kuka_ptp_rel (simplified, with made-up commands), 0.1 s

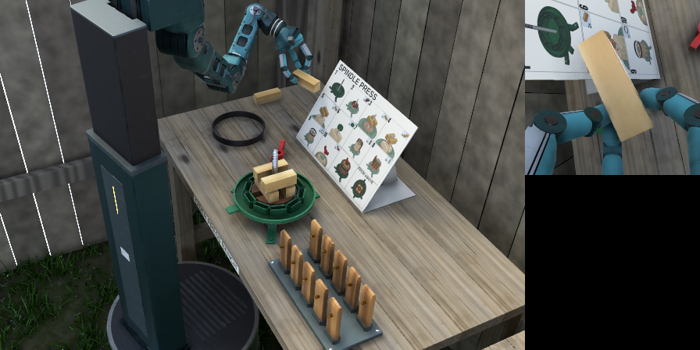R joints -26 38 81 -76 -101 -128, 567 38 211, 10 -55 -83, -47 71 -52, 20, tips 0 -8 150, 33 19 155, -8 5 152. Torso joints 665. Base. Camera -766 -1302 1302, 51 59 -63, 76 -65 1

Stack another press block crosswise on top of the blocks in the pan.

PTP_REL {A1 1.40, A2 -3.20, A3 5.58, A4 -0.62, A5 -1.13, A6 -3.12}
GRIP(5.3)
